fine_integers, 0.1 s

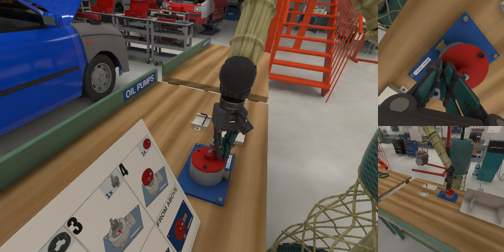R 572 -61 91, 0 0 -100, 96 29 0, 9. Base. Camera 633 423 477, 8 -83 -55, -99 -14 8
57229,-6115,9131,-18714,-25200,-14,872,0,0,0

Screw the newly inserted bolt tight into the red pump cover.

56573,-6061,9110,-23874,-20393,-43,618,2,2,-4
